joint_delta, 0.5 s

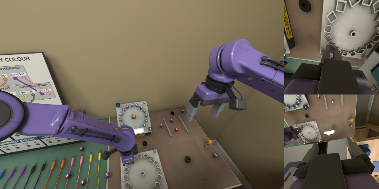R joints 150 72 64 121 -6 -138 103, 360 -290 341, 0 0 -100, 0 -100 0, 94. L joints 128 0 44 112 -45 -48 3, 376 0 49, 0 0 -100, -100 0 0, 15. Torso joints 783. Base. Camera 135 -18 652, 77 -16 -62, -20 -98 0

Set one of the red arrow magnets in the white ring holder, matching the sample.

L488486490494486517504485 B500500500
